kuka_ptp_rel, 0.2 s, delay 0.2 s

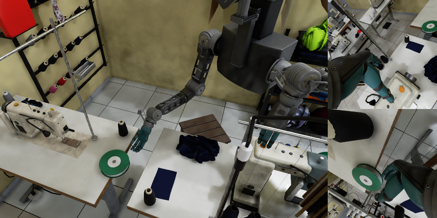R joints 7 2 -2 85 19 -41 152, 651 -205 73, 94 33 0, 3 -8 -100, 54, tips 15 12 124, 21 81 125, 4 81 125, -12 82 122. L joints 13 111 15 124 110 -87 47, 370 352 503, -31 -6 -95, -93 -17 31, 96, tips 15 12 123, 21 -106 124, 4 -106 125, -12 -107 121. Torso joints 402. Base. Camera 992 537 1125, -44 -57 -69, -78 62 -2

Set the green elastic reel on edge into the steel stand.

R: PTP_REL {A1 4.00, A2 -0.33, A3 -0.77, A4 -7.58, A5 0.53, A6 3.54, A7 -0.34}
R: GRIP(53.6)
L: PTP_REL {A1 -0.13, A2 0.10, A3 0.09, A4 -0.12, A5 0.03, A6 0.07, A7 -0.07}
